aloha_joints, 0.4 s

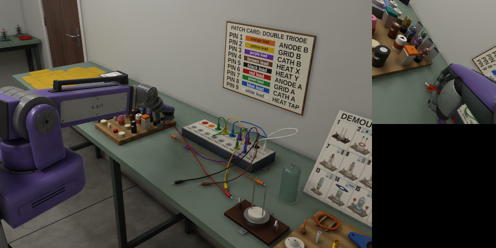R joints -5 79 8 5 -37 -17, 650 78 76, 10 -8 -99, 95 30 8, 0, tips 17 37 103, 19 58 103, 7 32 71, -8 28 65, -16 30 57. Torso joints 714. Base. Camera -299 -803 708, 70 56 -43, 63 -78 1
[-0.096, 1.373, 0.008, 0.088, -0.647, -0.297, 0.00, 0.017, 0.037, 0.103, 0.019, 0.058, 0.103, 0.007, 0.032, 0.071, -0.008, 0.028, 0.065, -0.016, 0.030, 0.057, 0.714, 0.000, 0.000, 0.000]

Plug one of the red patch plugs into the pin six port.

[-0.148, 1.379, 0.007, -0.458, -0.453, -0.121, 0.00, 0.018, 0.043, 0.101, 0.020, 0.054, 0.101, 0.007, 0.032, 0.072, -0.008, 0.028, 0.064, -0.016, 0.031, 0.058, 0.714, 0.000, 0.000, 0.000]
